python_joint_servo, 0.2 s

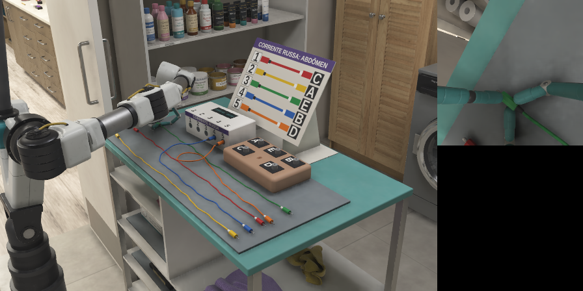R joints 99 -15 -105 34 -58 65 -49, 637 335 -7, -2 42 -91, 3 -91 -42, 15, tips 0 -17 166, 11 6 166, -10 5 166. Torso joints 250. Base. Camera -175 -1384 832, 49 75 -44, 83 -56 -4
arm.servo_j([1.720, -0.262, -1.829, 0.592, -1.013, 1.139, -0.863])
arm.gripper.move(0.015)
arm.move_thumb(0.000, -0.017, 0.166)
arm.move_index(0.011, 0.006, 0.166)
arm.move_middle(-0.010, 0.005, 0.166)
torso.move(0.250)
base.move(0.000, 0.000, 0.000)

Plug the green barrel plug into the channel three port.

arm.servo_j([1.724, -0.261, -1.828, 0.593, -1.013, 1.142, -0.861])
arm.gripper.move(0.000)
arm.move_thumb(0.000, -0.012, 0.164)
arm.move_index(0.004, 0.003, 0.163)
arm.move_middle(-0.004, 0.002, 0.163)
